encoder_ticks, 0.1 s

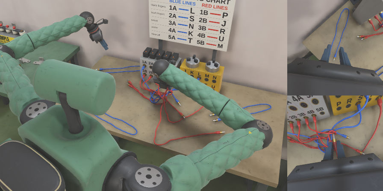R joints 77 19 -78 110 54 -92 71, 732 133 127, 46 12 -88, 25 -97 0, 12. L joints 96 78 -93 92 103 -71 -28, 786 636 179, 32 -27 -91, -64 -77 0, 27. Torso joints 634. Base. Camera -256 -527 1076, 58 49 -65, 62 -78 -3
2928,2267,1156,3303,2657,997,2857,12,3146,2940,989,3090,3216,1243,1726,27,634,0,0,2048

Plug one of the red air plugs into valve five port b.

2944,2216,1167,3204,2660,1018,2811,0,3146,2940,989,3091,3216,1243,1727,27,634,0,0,2048
